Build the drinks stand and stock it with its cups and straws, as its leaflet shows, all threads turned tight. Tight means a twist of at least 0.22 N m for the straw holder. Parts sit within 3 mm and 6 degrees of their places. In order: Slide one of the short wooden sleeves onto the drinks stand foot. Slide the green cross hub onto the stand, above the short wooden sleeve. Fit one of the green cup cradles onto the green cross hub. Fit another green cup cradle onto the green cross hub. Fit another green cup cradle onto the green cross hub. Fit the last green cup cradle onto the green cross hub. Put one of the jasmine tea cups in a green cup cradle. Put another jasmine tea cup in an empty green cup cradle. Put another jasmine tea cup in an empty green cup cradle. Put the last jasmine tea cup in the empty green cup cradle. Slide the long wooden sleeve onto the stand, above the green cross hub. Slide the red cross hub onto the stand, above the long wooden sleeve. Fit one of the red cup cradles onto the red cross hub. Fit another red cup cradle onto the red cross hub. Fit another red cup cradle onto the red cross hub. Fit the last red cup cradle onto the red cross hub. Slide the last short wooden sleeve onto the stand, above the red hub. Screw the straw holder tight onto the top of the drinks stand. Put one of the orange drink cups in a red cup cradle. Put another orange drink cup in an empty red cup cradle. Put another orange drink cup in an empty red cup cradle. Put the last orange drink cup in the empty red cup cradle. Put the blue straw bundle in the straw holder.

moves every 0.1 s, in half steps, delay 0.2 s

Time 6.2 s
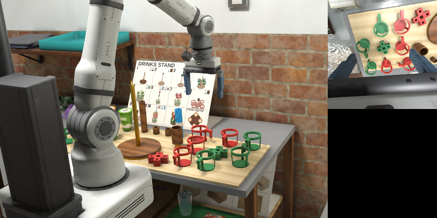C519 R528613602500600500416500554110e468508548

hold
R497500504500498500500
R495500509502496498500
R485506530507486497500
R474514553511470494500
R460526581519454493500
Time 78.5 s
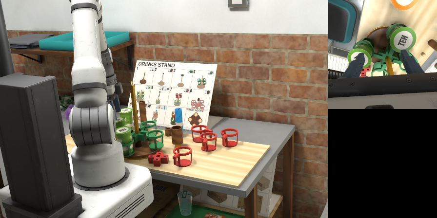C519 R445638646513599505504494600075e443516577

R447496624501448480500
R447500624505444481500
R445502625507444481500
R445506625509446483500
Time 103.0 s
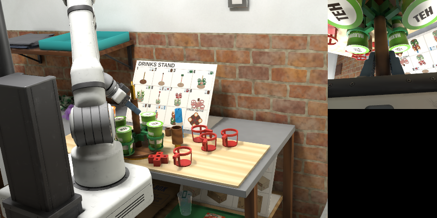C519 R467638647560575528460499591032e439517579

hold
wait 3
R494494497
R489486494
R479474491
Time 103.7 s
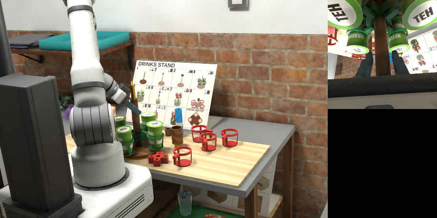C519 R467638648560575528460499591039e439518579

R470460485500500502500
R449442474497502506500
R435430462494506511500
R441442451493528517500
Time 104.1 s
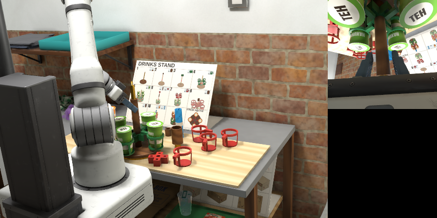C519 R463633646560575528459499591039e438515575

R460468443492552525500
R484498443495576532500
R505514442497590534500
R521524440501598533500
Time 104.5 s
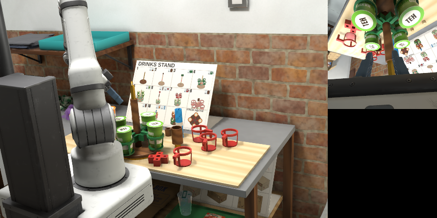C519 R451622636554583515477498597039e437510563

R531526444508600529500
R540530445512600526500
R550534447517598525497
R562542453519596521497
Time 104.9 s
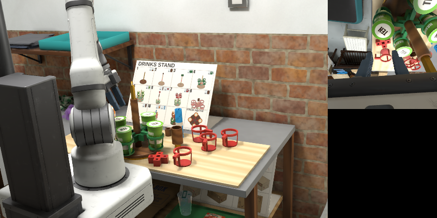C519 R454626625533593486542499591039e442510564

R571550458522594515500
R576564465523588509500
R575580471521580505500
R568596478518568503500
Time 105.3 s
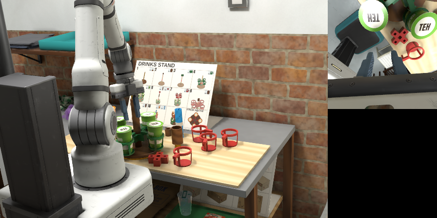C519 R466635615507599485590500543036e452509561

R555604484516556500500
R536594491510538498500
R519578495507522497500
R506560499502512498500
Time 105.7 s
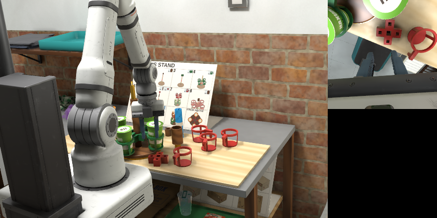C519 R480653610499600497600501494036e463514570

R502548498
R502526500502502500500
hold
R500500500
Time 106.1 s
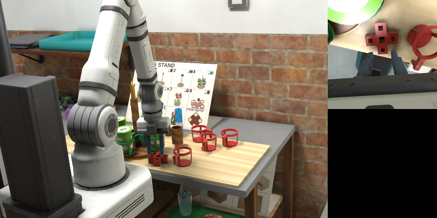C519 R483667609500600500598500482036e470521580

hold
R500502500
R500510500
R500520498498500498500
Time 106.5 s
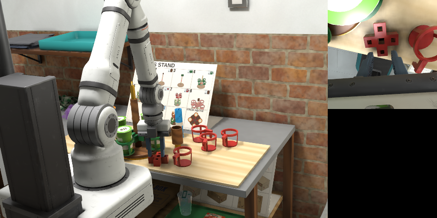C519 R483668609500600501598500482036e470522581

R500532500
R498538500
R500530500
R500516500500498500481
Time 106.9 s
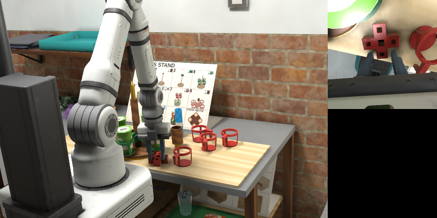C519 R483672609501600500598499482036e472524585

hold
R498502500
hold
hold
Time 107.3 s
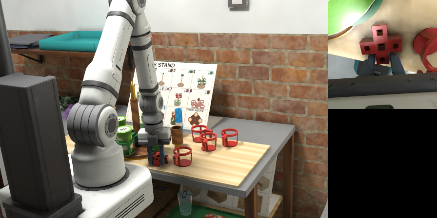C519 R483676609501600500598499483025e473528588

hold
hold
R500494500500500500504
R500482500
R500450500
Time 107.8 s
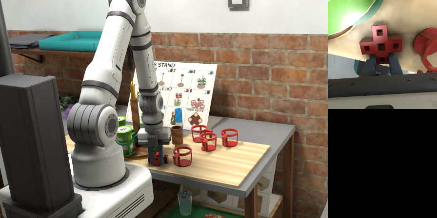C519 R483676609501600500598499483024e473528588

R500418500
R502390498
R503378496
R505372497
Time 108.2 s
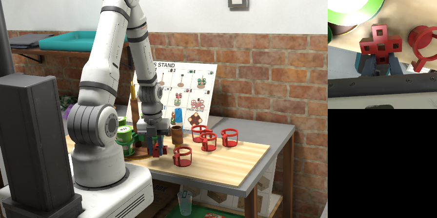C519 R483664610501600500598499483024e470521581

R505368497
R509366495
R511366494
R515366492
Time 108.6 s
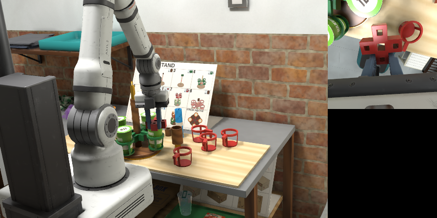C519 R484638609501600500598499483024e460509558

R517368494500498500500
R517382507500486500500
R513402524500472500500
R500434555498450502500
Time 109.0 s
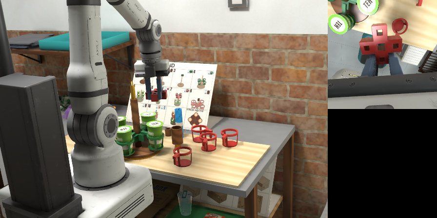C519 R486614607501600500599499483024e451504538

R484462581498432502500
R465486600500420500500
R450500606502414500500
R439508600502410500500
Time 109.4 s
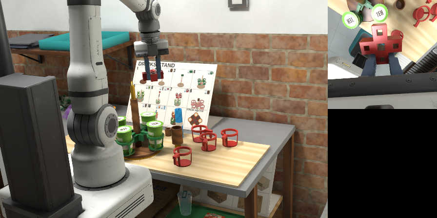C519 R486598619500600499598500522024e451504539

R436512592500412500500
R446516567500428500500
R461518543502446502500
R479518519502468502500
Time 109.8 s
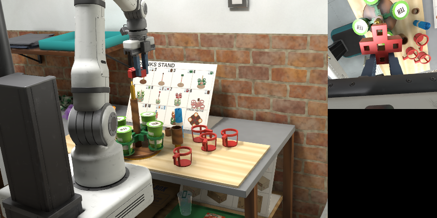C519 R474600639501600499567500574024e453507553

R491514507502484500500
R498508502
R500502500
hold
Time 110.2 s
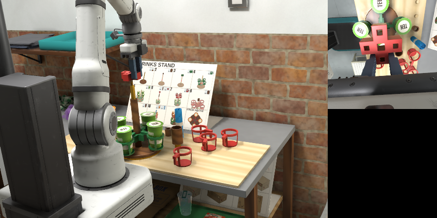C519 R470603643501600501550499587024e453508559

hold
R500504500
R500510498498500500500
R500518498
R500526500
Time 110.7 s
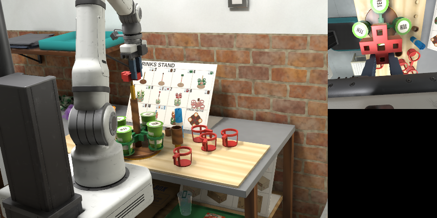C519 R470603643501600501550499586024e453508559

R500530500
R500530500
R500528500
R500530500
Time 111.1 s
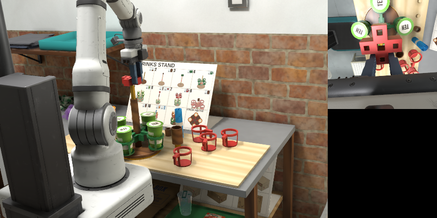C519 R470608643501600500550500587024e453509561

R500534500
R500538500
R500538500
R500534500
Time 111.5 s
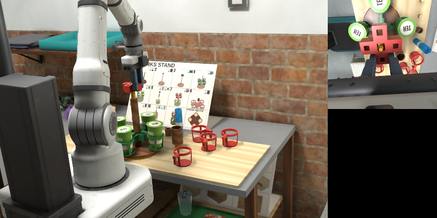C519 R470615643501600500550500587024e454510564

R500524500
R500514500500500500511
R500506500
hold
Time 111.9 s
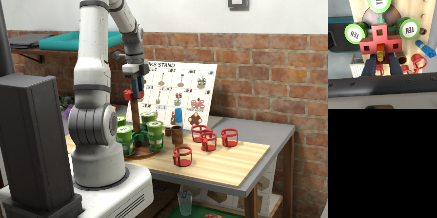C519 R470622643501600500550500587024e454511567

hold
R500500498
hold
hold
hold
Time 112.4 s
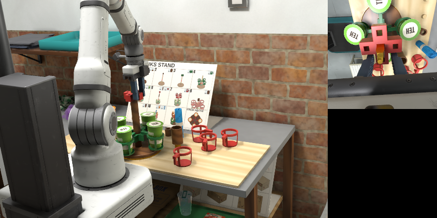C519 R470623643501600500550500587035e454512568

hold
R500492500
R500482500
R502470500
R506462501
R524462502
